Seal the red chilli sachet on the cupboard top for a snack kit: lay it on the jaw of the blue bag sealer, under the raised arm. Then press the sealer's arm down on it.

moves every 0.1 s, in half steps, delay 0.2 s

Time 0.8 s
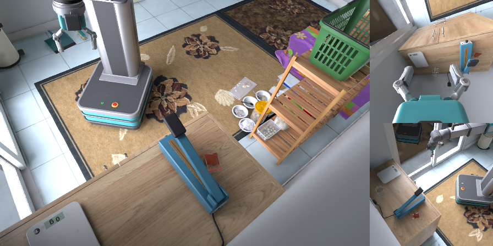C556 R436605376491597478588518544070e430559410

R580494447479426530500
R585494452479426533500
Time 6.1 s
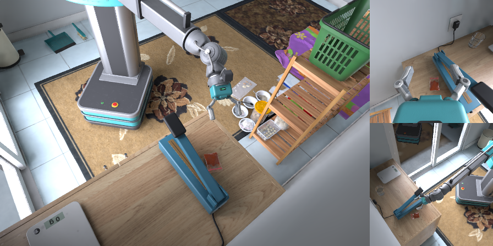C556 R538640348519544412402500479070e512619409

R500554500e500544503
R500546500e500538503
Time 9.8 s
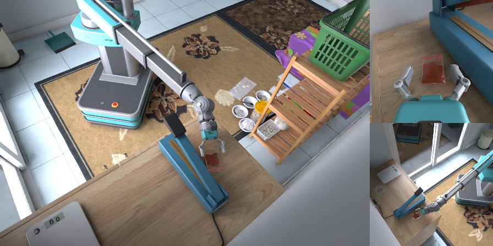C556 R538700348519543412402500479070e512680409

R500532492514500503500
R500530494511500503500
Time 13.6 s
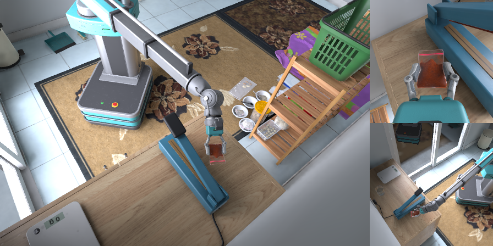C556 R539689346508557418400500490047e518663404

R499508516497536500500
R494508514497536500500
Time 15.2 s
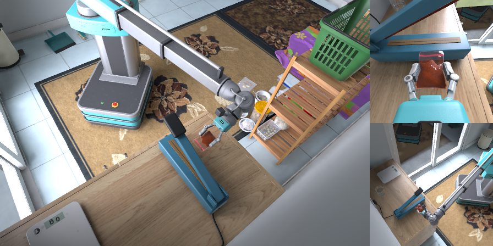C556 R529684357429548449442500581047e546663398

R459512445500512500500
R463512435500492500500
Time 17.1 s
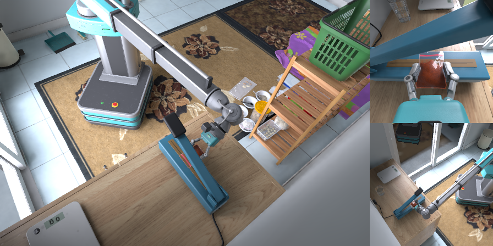C556 R518684341432548444436500577047e534663386

R493526499507500493500
R496524499507500493500
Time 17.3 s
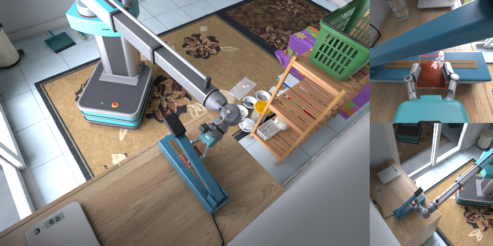C556 R516686341433550445436500577047e532663386

R499524499506500494500
R500522500
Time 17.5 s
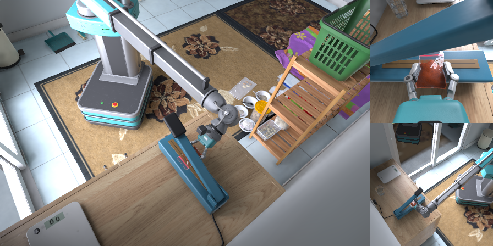C556 R515687341435554446437500577047e531663385

R500518500501500499523
R501516501
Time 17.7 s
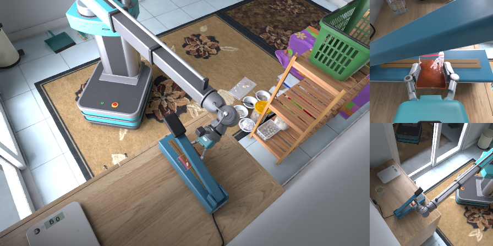C556 R515688340436556447437500577047e530662384

hold
hold
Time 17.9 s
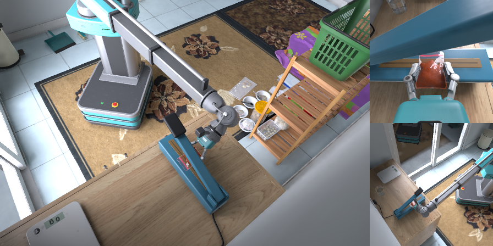C556 R515689340436556448437500577050e530663384

hold
hold
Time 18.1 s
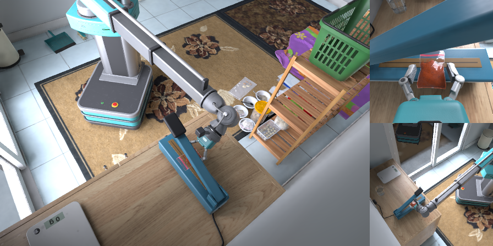C556 R515689340436556448437500577063e530663384

hold
hold
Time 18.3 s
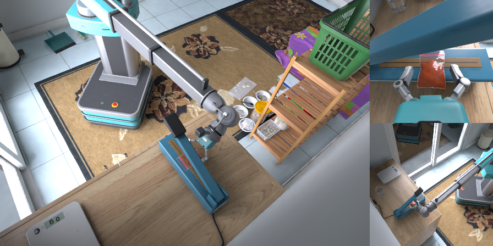C556 R515689340436556448437500577070e530663384

hold
R501506501497500503500
R504498504493500507500
R514492514490500510500
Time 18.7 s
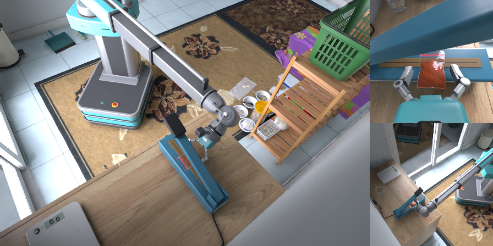C556 R515688340436556447437500577070e530663384

R523490523490500510500
R527496524494500509500
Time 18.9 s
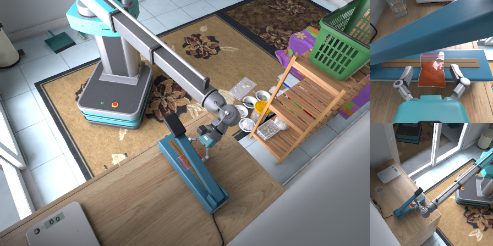C556 R516687341434552446436500577070e531663385

R524504521497500506500
R514512511
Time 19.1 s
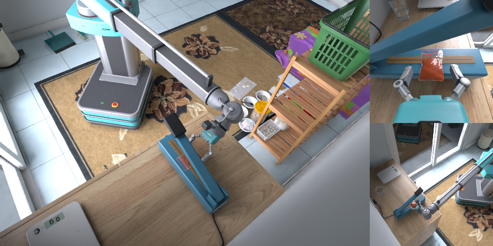C556 R519684344432548444436501577070e534663388

hold
R499514499
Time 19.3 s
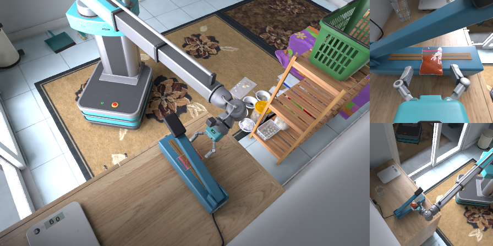C556 R522684346432547444436500577070e537662390

hold
hold
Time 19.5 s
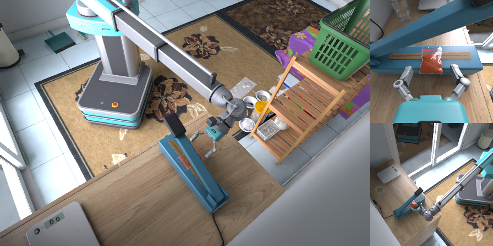C556 R522684346432547444436500577070e538662391

R499506501
R500496500e499484501
R500482500e500470500
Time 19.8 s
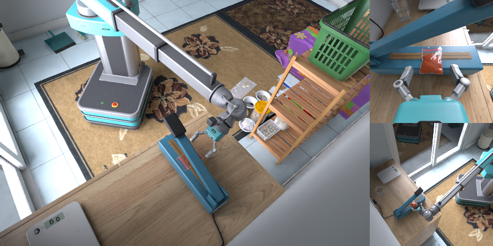C556 R522684346432547444436500577070e538662391

R500472500e500460503
R499462501e500456503
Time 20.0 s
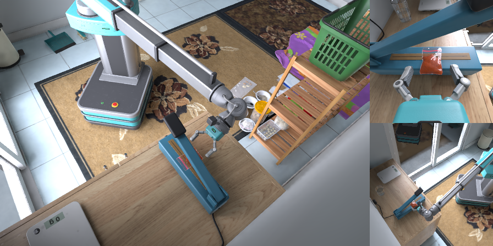C556 R522682346432546444436500577070e538661391

R499456501e501456504
R500458500e503456503
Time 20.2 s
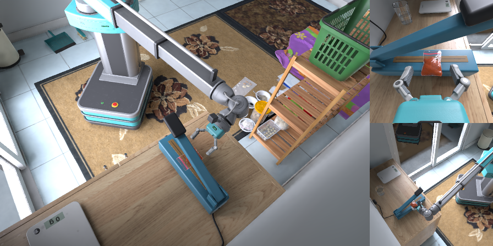C556 R522678346432546444436500577070e538657391

R500460500e501456501
R500464500e500458500
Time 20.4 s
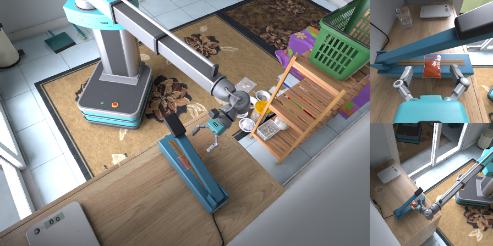C556 R522672346431545443436500577070e538651391

R500466500e500456500
R500464500e500456500
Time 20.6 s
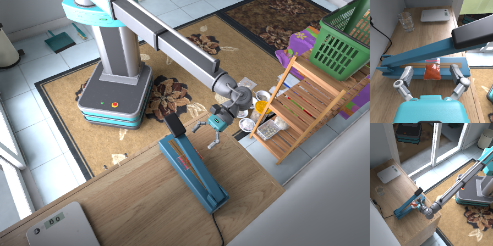C556 R522667346431545443436500577070e538646391

R500462500e500458503
R500462500e500456503
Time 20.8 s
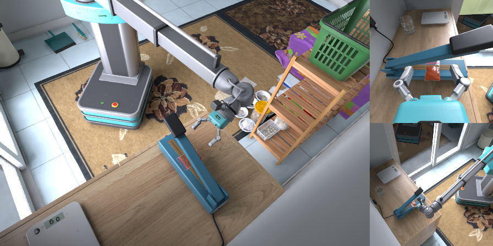C556 R522662346431545443436500577070e538641391

R500464500e499458501
R500464500e499456501
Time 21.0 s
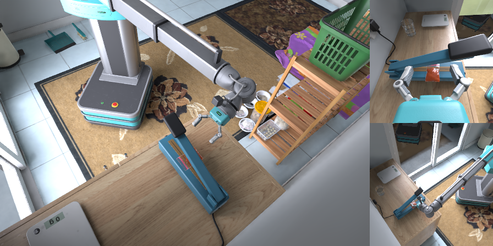C556 R522657346431545443436500577070e538636391

R500464500e499456501
R500470500e499456501
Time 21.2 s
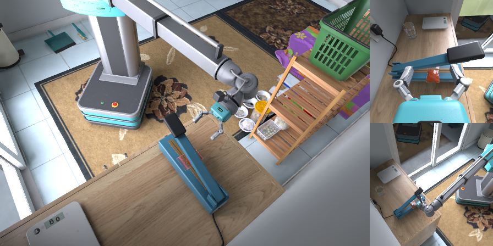C556 R522652346431545443436500577070e538631391

R500480500e497460500
R500494500e497478500
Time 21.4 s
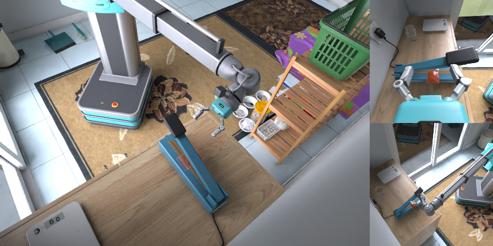C556 R522647346431545443436500577070e538626391

hold
R500514500
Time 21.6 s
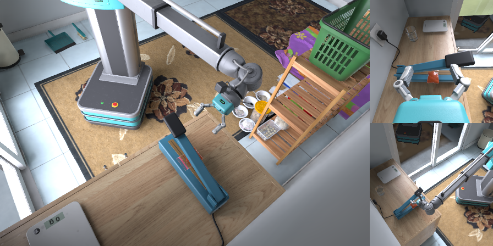C556 R522643346432546444436500577070e538622391

hold
hold
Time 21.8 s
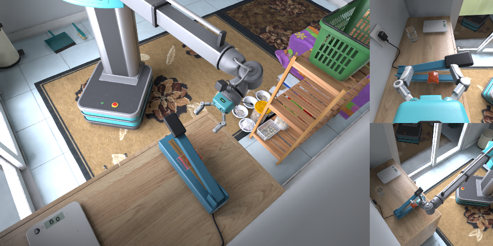C556 R522642346432547444436500577070e538621391

hold
R484514507500496500460
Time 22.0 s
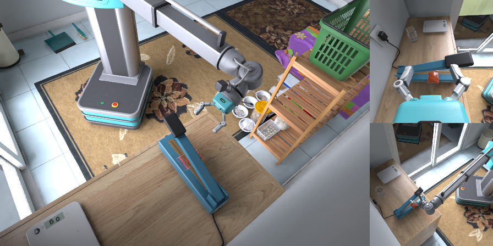C556 R522642346432546444436500577070e538621391

R466514517500492500460
R449512526500490500460
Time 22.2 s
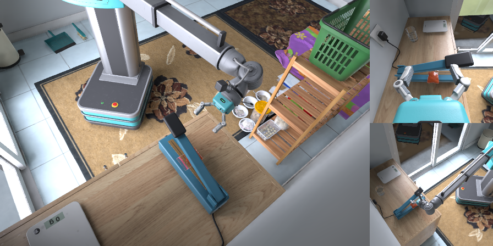C556 R522642346432546443436500577070e538621391

R442516530501488499460
R437520533503486497460
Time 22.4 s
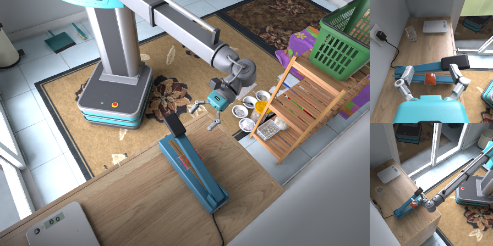C556 R517642348434547441434500575065e534621394

R434522533503486494460
R444528529507488493460
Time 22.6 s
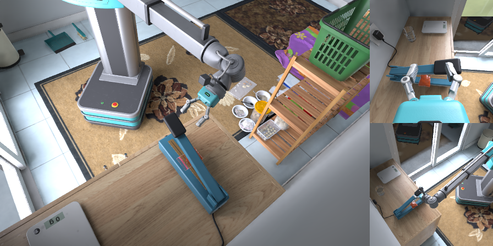C556 R510643352437548438430500571050e526621398

R459534521510490490464
R477532511508494491500
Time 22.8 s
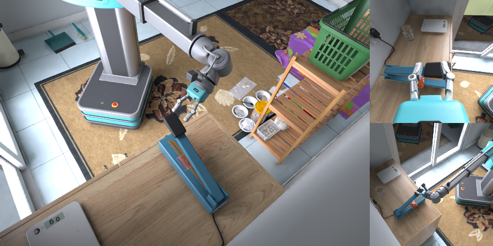C556 R503644356442550436426500568031e517621404

R492526506508498494500
R499522501
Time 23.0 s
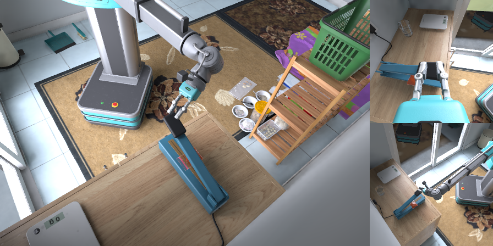C556 R499646357446555436424501565013e510621407

R500516500
hold
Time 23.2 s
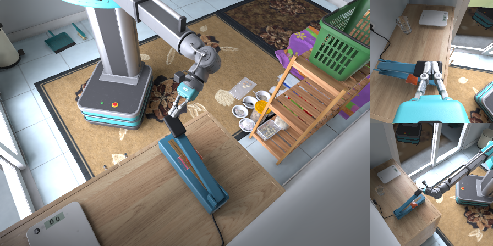C556 R499647358447557437424500565000e508621407

hold
hold
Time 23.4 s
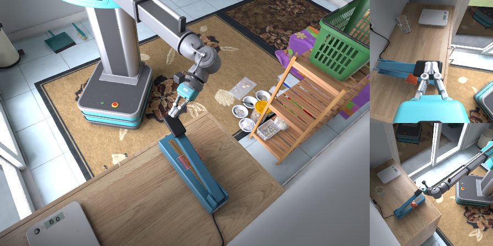C556 R499647358447557438424500565000e508621407

hold
R500520500e500508500
R500534500e500520500
R500548500e500534500
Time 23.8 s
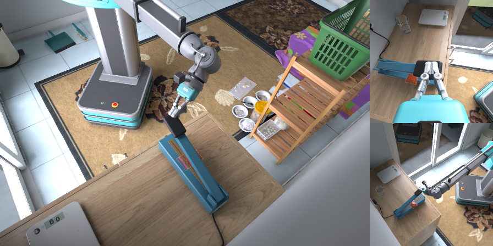C556 R499647358447557438424500565000e508621407

R500560500e499540499
R500570500e497544497
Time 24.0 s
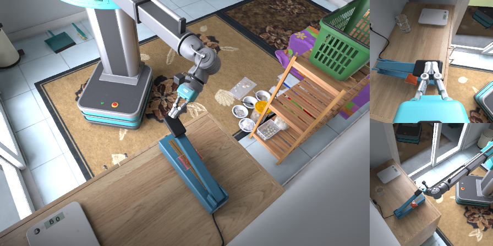C556 R499649358447557438424500565000e508623407

R500570500e497544497
R500566500e499544499
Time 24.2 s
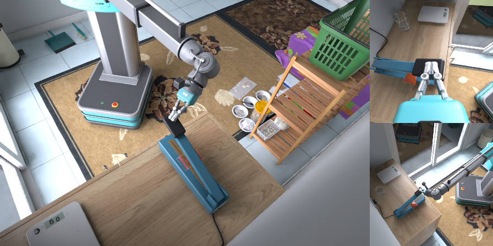C556 R499654358447558438424500565000e508628407

R500564500e499544499
R500564500e499544499
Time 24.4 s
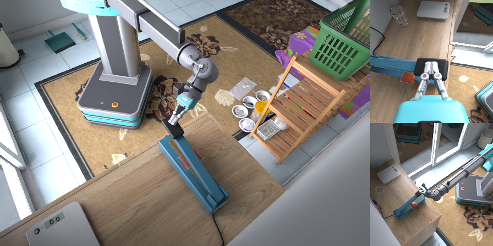C556 R499660358448559438424500565000e508633406

R500566500e499544499
R501564499e499544499
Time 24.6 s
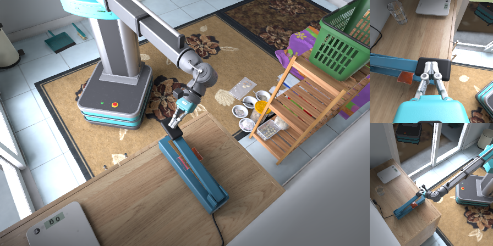C556 R499665358448559438424500565000e508638406

R500564497e499544499
R500558497e499544501
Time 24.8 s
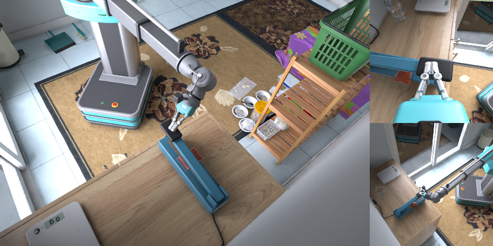C556 R499670358448559438424500565000e508643406

R500546500e500536503
hold
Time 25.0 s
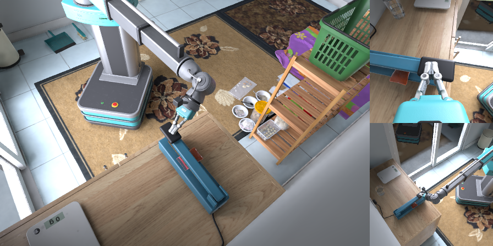C556 R499675358447559438424500565000e508648406

hold
hold
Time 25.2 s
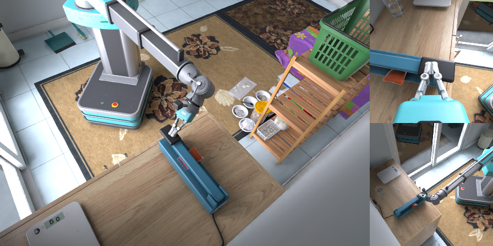C556 R499678358447557437424500565000e508652407

hold
hold
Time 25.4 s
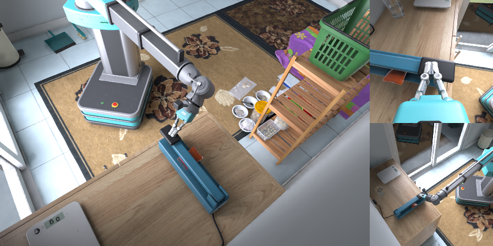C556 R499678358447556437424500565000e509652407

hold
hold
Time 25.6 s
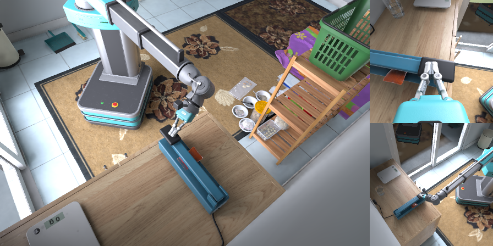C556 R499678358447556437424500565000e509652407

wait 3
R501516499
R501504499e499484499
R500488497e499468499
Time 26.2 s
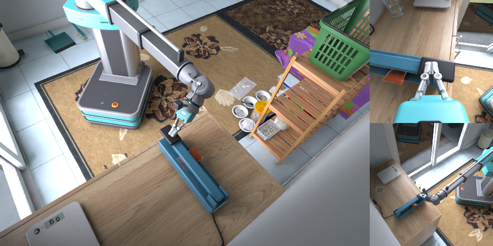C556 R499678358447556437424500565000e509652407

R500468497e500460500
R500458500e500456503
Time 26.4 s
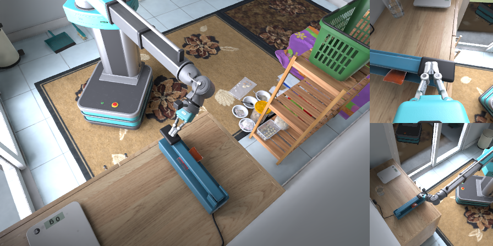C556 R499677358447557437424500565000e508651407

R499458501e501456504
R499460501e500456503
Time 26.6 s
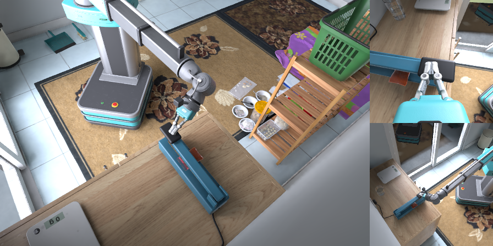C556 R499672358447557437424500565000e509646407

R500462500e499456501
R500462500e500456500
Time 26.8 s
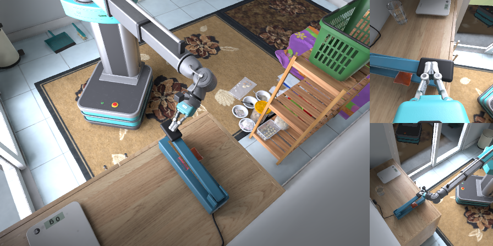C556 R499667358446556437424500565000e509641407

R500464500e499456501
R499464501e499456501
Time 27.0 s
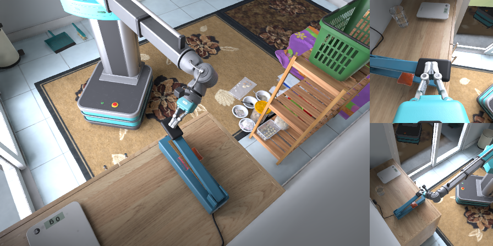C556 R499662358446555437424500565000e509636407

R499464501e499456501
R500468500e497456500
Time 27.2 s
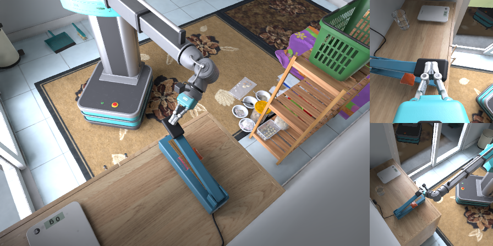C556 R499657358446556437424500565000e509631407

R500480500e497460497
R500496500e499478499
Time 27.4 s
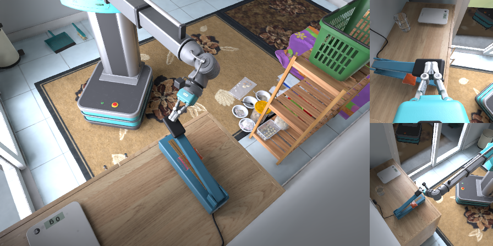C556 R499652358446556437424500565000e509626407

hold
hold
